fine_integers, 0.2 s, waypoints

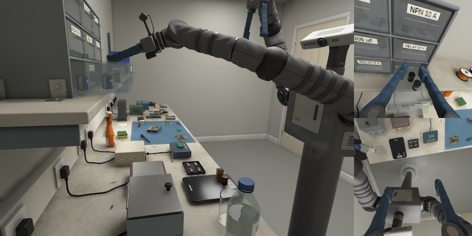R 327 -94 628, 0 0 -100, 18 -98 0, 124. L 892 48 517, 93 0 -36, 2 -100 5, 32. Camera 677 821 485, -3 -97 -24, -100 2 2
32713,-9431,62795,-31282,-2847,4,12400,89236,4765,51677,25636,688,17552,3231

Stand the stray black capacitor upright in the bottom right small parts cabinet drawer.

32694,-9409,62798,-31288,-2848,0,12400,85283,5060,55522,25646,667,17520,3231
